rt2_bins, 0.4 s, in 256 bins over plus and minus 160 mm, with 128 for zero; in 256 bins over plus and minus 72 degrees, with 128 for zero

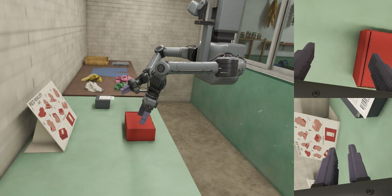R 603 -258 151, 87 25 -42, -35 -29 -89, 21. L 604 296 182, 34 -6 -94, -16 -99 0, 94. Base. Camera 896 1274 643, -29 -90 -32, -96 28 7

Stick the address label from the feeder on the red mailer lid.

0 147 54 128 149 117 107 190 128 128 128 128 128 128 0 128 128 128
